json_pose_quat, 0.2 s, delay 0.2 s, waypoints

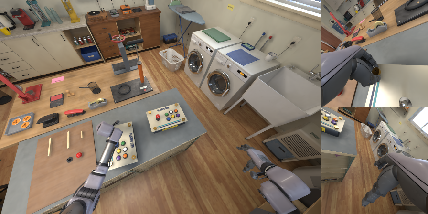R 398 -420 194, 0 0 -100, 100 0 0, 96, tips 15 -12 123, 26 105 124, 5 106 125, -16 106 122, -40 102 103. L 442 457 73, 0 0 -100, -43 -90 0, 17, tips 14 -30 124, 22 -63 126, 5 -61 124, -11 -40 63, -27 -38 56. Base. Head 11 57. Camera 228 14 855, 53 11 -84, 20 -98 0
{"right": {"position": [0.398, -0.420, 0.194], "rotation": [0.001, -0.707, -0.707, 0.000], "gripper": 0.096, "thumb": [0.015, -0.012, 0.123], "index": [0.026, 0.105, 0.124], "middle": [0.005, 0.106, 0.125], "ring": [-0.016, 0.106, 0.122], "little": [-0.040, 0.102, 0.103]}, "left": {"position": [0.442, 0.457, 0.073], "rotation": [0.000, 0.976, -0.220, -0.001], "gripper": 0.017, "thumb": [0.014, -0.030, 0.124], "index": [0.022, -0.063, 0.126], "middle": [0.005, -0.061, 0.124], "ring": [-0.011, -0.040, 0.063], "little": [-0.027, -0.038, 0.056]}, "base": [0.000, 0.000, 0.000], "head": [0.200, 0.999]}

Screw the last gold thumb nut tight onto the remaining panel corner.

{"right": {"position": [0.398, -0.421, 0.193], "rotation": [0.000, -0.707, -0.707, 0.000]}, "left": {"position": [0.442, 0.458, 0.074], "rotation": [0.000, 0.796, -0.605, -0.001], "gripper": 0.003, "thumb": [0.018, -0.056, 0.114], "index": [0.021, -0.047, 0.120], "middle": [0.005, -0.049, 0.119], "ring": [-0.011, -0.041, 0.058], "little": [-0.027, -0.038, 0.054]}, "head": [0.197, 1.000]}
